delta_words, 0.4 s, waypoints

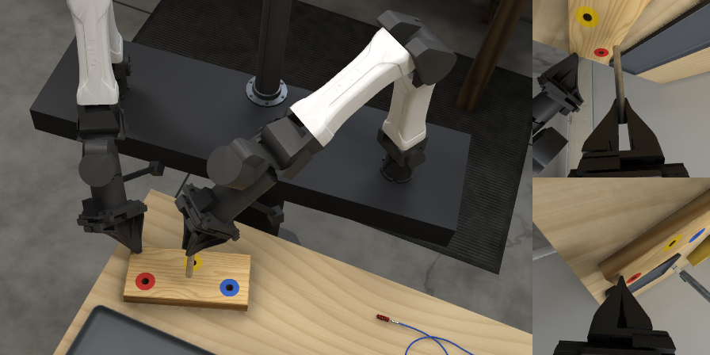R -137 1174 635, 20 69 -69, 76 -56 -34, 0. L -38 1051 570, -69 62 -37, 46 -1 -89, 11. Camera 1216, 7 82 56, 100 -8 0

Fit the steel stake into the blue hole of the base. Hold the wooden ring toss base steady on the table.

R right 0 tipaway 0 L right 66 down 9 near 2 ccw 5 close 10
